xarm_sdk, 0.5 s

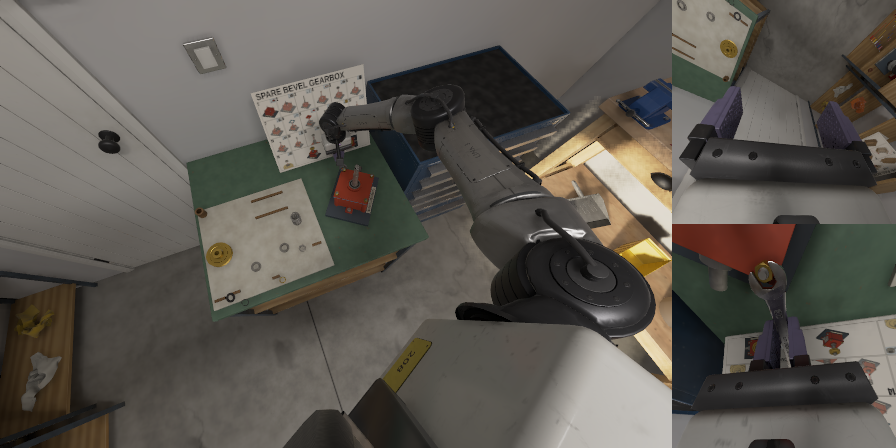R 596 -445 933, -3 -8 -100, 46 89 -8, 13. L 487 395 1433, 0 0 -100, 0 100 0, 94. Base. Head -45 68. Camera 200 -40 1628, 26 -26 -93, -71 -71 0
right.set_servo_cartesian([595.8, -444.6, 932.5, -175.2, 0.8, 152.8])
right.set_gripper_position(122)
left.set_servo_cartesian([486.5, 395.0, 1432.7, -180.0, 0.0, -180.0])
left.set_gripper_position(850)
base.move(0.0, 0.0, 0.0)
head.move(-44.9, 68.0)

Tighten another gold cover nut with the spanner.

right.set_servo_cartesian([594.9, -445.2, 930.7, -180.0, 0.9, 153.4])
right.set_gripper_position(73)
left.set_servo_cartesian([486.3, 394.7, 1432.6, -180.0, 0.0, -180.0])
base.move(0.0, -0.1, 0.0)
